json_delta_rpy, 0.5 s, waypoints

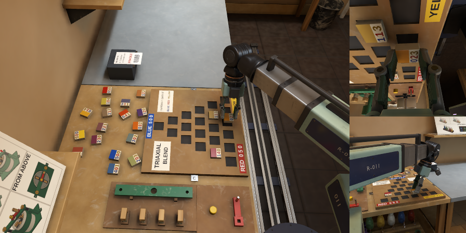R 414 -403 58, 0 36 -93, -100 0 0, 35. Base. Camera 595 210 842, 2 -60 -80, -100 -4 0

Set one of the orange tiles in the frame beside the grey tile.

{"arm": {"position": {"x": 0.1, "y": 0.3, "z": -24.0}, "grip": 0.27}, "base": {"forward": 0.0, "left": -0.3, "turn_left": 0.0}}
